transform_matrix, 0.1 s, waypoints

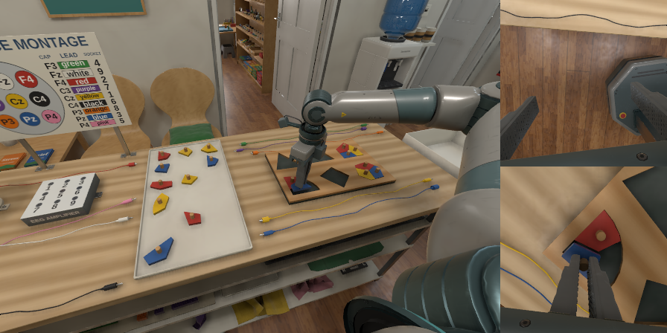R 481 -426 59, 0 0 -100, 37 -93 0, 12. L 390 410 228, 0 0 -100, 0 -100 0, 128. Base. Head -29 41. Camera 127 -41 557, 66 -36 -66, -48 -88 0
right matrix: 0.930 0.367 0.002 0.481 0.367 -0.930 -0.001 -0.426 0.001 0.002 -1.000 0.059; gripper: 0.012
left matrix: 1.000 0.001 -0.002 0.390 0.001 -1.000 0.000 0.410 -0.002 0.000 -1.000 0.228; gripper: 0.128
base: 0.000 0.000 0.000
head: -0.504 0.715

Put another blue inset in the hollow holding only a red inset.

right matrix: 0.930 0.367 0.001 0.479 0.367 -0.930 -0.003 -0.427 0.000 0.003 -1.000 0.051; gripper: 0.007
left matrix: 1.000 0.001 -0.001 0.390 0.001 -1.000 -0.001 0.411 -0.001 0.001 -1.000 0.228
base: 0.000 0.001 0.001
